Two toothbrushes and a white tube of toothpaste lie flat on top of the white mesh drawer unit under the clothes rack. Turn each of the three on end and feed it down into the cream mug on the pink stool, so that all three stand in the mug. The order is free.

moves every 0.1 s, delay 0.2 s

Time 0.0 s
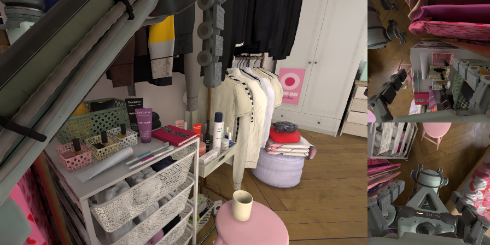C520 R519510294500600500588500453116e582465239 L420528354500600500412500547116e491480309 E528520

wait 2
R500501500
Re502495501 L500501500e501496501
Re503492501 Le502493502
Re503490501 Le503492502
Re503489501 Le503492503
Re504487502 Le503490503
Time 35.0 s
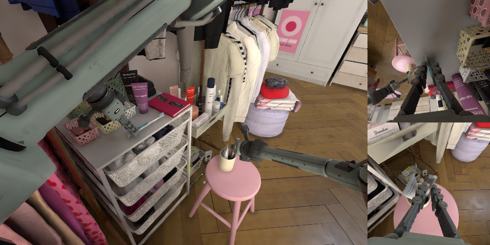C538 R558655398499569572599512490012e576564287 L452603370527591531424500565010e501501322 E526538

L500489494
L501495497
hold
hold
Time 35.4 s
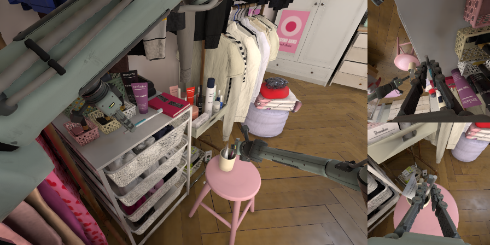C538 R558655399499569572599512490012e576564287 L452596367527591531424500565010e502496318 E526538

L500501501
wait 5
L501502502
hold
L500501501
hold
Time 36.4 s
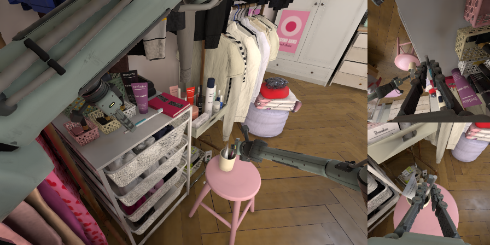C538 R558655399499569573599512490012e576564287 L452596367527591531424500565010e502496318 E526538

hold
R500505499
R500502499500500500512
R500501499
hold
R500500500
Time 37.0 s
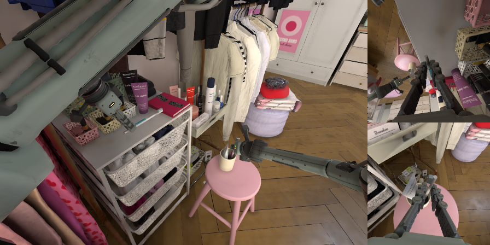C538 R558655398499569573599512490012e577564286 L452596367527591531424500565010e502496317 E526538

hold
hold
L501500500
L505501499501501499500
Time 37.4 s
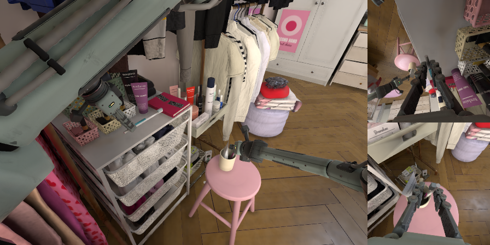C538 R558655398499569573599512490024e577564286 L452596367527591531424500565010e502496317 E526538

R500499499 L510501499502503498500
R500495494 L516502498503505497500
R501490489 L522503497504507495500
R501483482499500500500 L529503496505509493500
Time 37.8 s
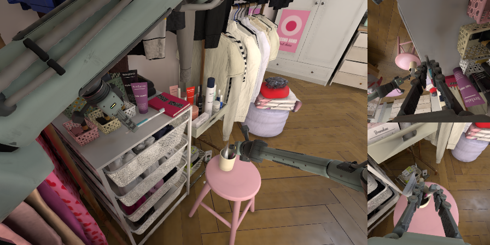C538 R558655398499569573599512490024e577563286 L454596366529590532425500567010e503496317 E526538

R500477476 L533503496506510492500e501497497
R499471473500500502500 L535503495506511492500e502497497
R498469472500499505510 L534502495506511492500
R498465472500498509500 L534502495506511492500
